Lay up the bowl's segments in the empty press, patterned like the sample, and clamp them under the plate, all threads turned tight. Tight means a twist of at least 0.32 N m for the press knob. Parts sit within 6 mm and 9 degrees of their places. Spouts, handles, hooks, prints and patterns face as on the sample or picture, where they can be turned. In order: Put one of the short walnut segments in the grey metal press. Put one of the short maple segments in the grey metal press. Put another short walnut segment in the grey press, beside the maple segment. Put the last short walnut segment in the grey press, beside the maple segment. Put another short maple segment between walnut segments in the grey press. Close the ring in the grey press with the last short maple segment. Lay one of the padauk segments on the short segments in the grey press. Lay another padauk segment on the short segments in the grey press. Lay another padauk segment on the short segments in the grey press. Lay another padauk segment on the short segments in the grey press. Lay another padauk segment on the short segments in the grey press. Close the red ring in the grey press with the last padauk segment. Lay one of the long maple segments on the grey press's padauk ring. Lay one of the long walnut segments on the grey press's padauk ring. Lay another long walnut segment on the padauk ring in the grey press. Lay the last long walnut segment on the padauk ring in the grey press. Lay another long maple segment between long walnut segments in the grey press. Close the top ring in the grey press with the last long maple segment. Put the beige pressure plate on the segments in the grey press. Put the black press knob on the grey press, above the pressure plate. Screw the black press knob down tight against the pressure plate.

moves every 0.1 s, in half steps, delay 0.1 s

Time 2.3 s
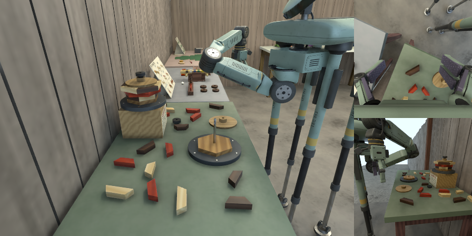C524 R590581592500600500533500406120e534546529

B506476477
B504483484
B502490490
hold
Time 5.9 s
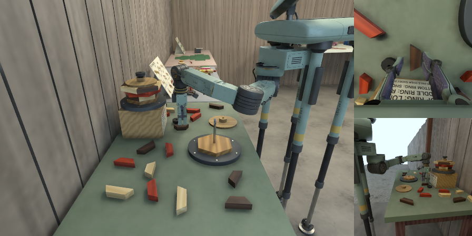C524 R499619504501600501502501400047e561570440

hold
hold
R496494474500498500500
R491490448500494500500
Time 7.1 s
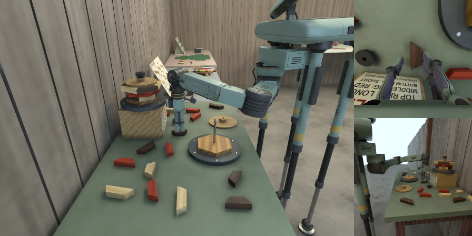C524 R496618490500600500507500400047e567571436

R503508489500496500500
R501520491
R501530496
R500528500
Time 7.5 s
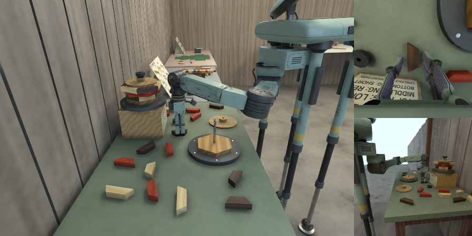C524 R496622489500600500509500400047e568573435

R500522500
R500510500
hold
R500500500
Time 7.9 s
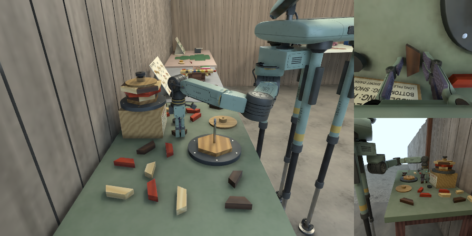C524 R496625489500600500509500400047e568574435

hold
R500500500500500500474
hold
hold
hold
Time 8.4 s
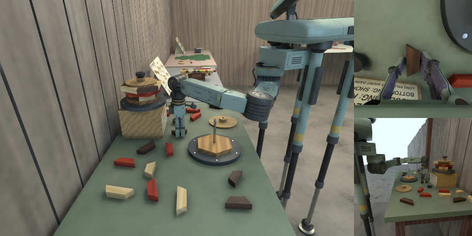C524 R496625489500600500509500400032e568574435

hold
hold
hold
hold
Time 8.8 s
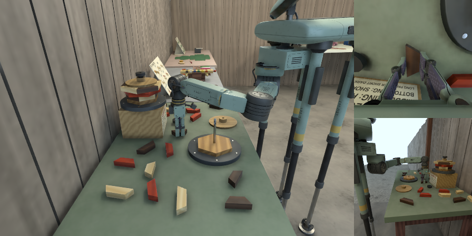C524 R496625489500600500509500400029e568574435

R500496500
R500472500
R503448497
R519440487500492500500
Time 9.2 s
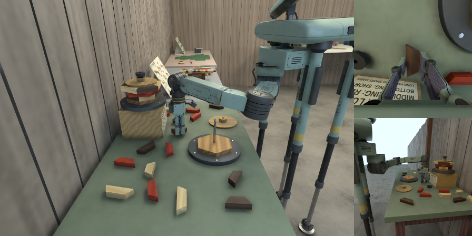C524 R496620488500600500509500400029e569571435

R535444473500484500500e544456485
R552454459500480500500e569448479
R563464449499480498500e579460478
R568476445499478498500
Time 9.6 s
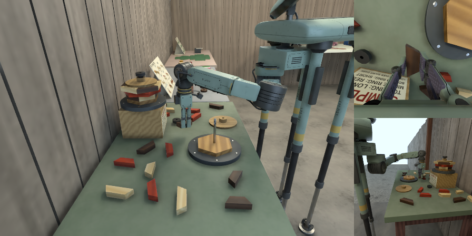C524 R507609480499600500522500403029e582562431

R568482445499478498500
R570490445502478499500
R569496447502480499500
R555510456499482498500
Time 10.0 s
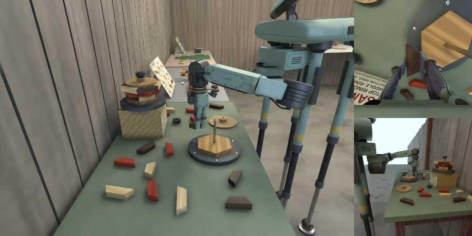C524 R522607469499600500538501407029e601562427

R539518470499486498500
R518516485
hold
hold
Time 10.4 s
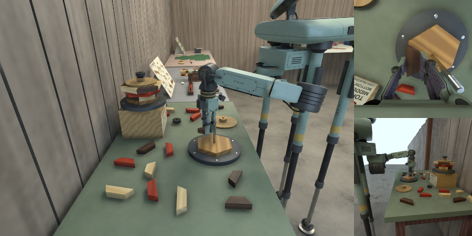C524 R527609465500600500543500410029e608564426

hold
R500518500
R502534499
R500534500
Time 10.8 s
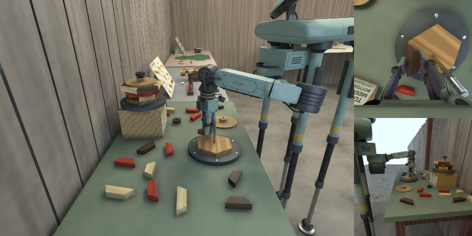C524 R527613465500600500543500410029e608566426

R500522500
R501510502
hold
R500500500
